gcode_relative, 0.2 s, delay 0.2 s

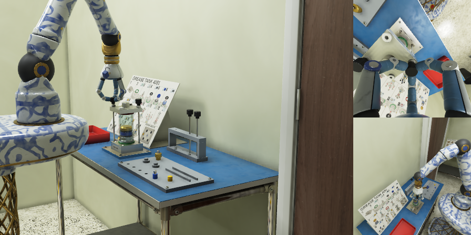R 400 187 195, 0 0 -100, -35 94 0, 19, tips 0 -18 132, 14 8 131, -16 9 132. Base. Camera -327 -1491 472, 51 84 -19, 85 -52 0

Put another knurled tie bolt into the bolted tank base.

G91 G1 X-0.1 Y-0.4 Z-0.1 A0.1 B-0.5 C-24.8 S4.1
